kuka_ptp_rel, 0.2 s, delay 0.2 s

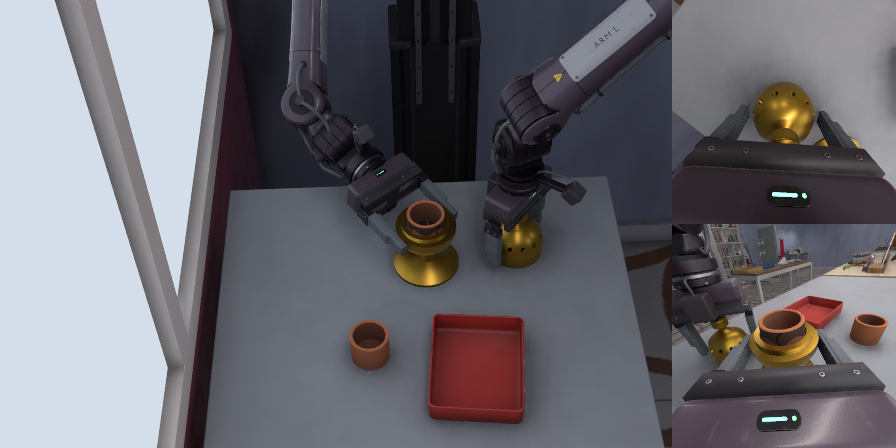R joints -26 -6 5 82 -46 13 153, 392 -37 926, 77 62 -17, 63 -78 0, 89. L joints 72 21 -125 89 -48 -17 27, 370 101 875, 0 0 -100, 77 -64 0, 99. Torso joints 945. Camera 1510 -74 2175, -67 -6 -74, -1 100 -7

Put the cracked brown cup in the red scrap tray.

R: GRIP(79.0)
L: PTP_REL {A1 2.65, A2 1.83, A3 1.45, A4 4.36, A5 -2.99, A6 -0.08, A7 1.95}
